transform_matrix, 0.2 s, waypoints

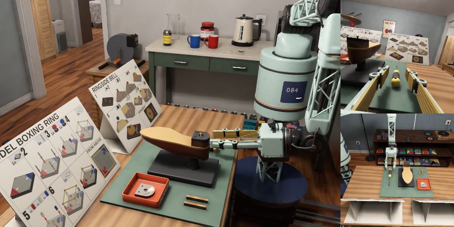R 560 -481 888, -34 -92 -17, -94 35 0, 62. Base. Camera 1602 -733 1505, -90 5 -43, 6 100 1
matrix: -0.059 -0.938 -0.341 0.560 -0.159 0.346 -0.925 -0.481 0.985 0.000 -0.170 0.888; gripper: 0.062
base: 0.000 0.000 0.000

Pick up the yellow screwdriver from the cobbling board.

matrix: -0.032 -0.938 -0.346 0.555 -0.090 0.347 -0.934 -0.497 0.995 0.001 -0.095 0.859
